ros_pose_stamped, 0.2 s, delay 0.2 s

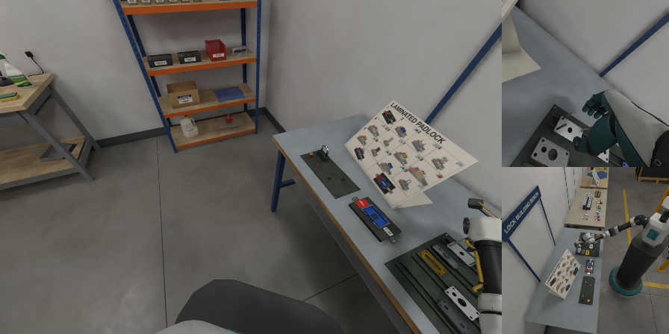R 482 -625 84, 1 -2 -100, 59 -81 3, 52, tips 15 14 124, 21 80 125, 4 80 125, -12 81 122, -28 83 109. Base. Camera 69 15 691, 66 19 -73, 26 -96 0
pose: {position: {x: 0.4817, y: -0.6248, z: 0.0840}, orientation: {x: 0.951, y: 0.310, z: 0.003, w: 0.014}}
gripper: {position: 0.0516}
thumb: {thumb_x: 0.0149, thumb_y: 0.0138, thumb_z: 0.1242}
index: {index_x: 0.0210, index_y: 0.0802, index_z: 0.1253}
middle: {middle_x: 0.0041, middle_y: 0.0804, middle_z: 0.1249}
ring: {ring_x: -0.0124, ring_y: 0.0808, ring_z: 0.1218}
little: {little_x: -0.0275, little_y: 0.0829, little_z: 0.1093}
base: {forward: 0.0000, left: 0.0000, turn_left: 0.000}

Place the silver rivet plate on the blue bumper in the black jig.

pose: {position: {x: 0.4827, y: -0.6243, z: 0.0670}, orientation: {x: 0.951, y: 0.310, z: 0.003, w: 0.018}}
gripper: {position: 0.0520}
thumb: {thumb_x: 0.0151, thumb_y: 0.0142, thumb_z: 0.1242}
index: {index_x: 0.0210, index_y: 0.0801, index_z: 0.1253}
middle: {middle_x: 0.0040, middle_y: 0.0808, middle_z: 0.1250}
ring: {ring_x: -0.0125, ring_y: 0.0806, ring_z: 0.1218}
little: {little_x: -0.0275, little_y: 0.0826, little_z: 0.1090}
base: {forward: 0.0001, left: 0.0001, turn_left: 0.001}
